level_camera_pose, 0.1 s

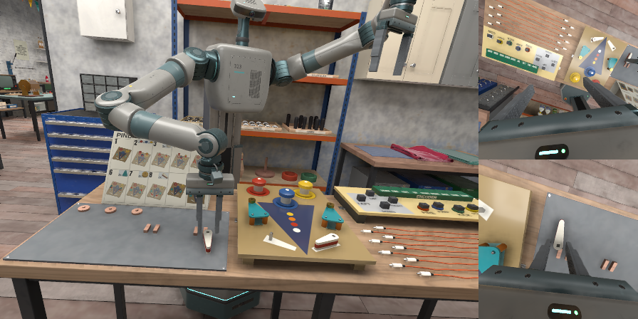R -61 410 608, 0 100 0, -99 0 -14, 38. L 481 -81 839, 0 100 0, -87 0 -49, 128. Base. Camera 452, 2 30 95, 100 -7 0
R485602402500600500401500486038 L620480460500600500413500451128 B500500500

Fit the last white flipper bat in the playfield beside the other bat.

R485607402
